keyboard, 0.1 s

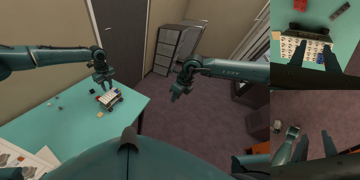R 222 387 312, 1 100 0, 80 -1 60, 30. L -167 384 397, 1 100 0, 63 -1 77, 36. Base. Head -3 46. Camera 500, 0 72 70, 100 0 0

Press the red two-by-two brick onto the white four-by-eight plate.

L> a18 f8 e1 z10
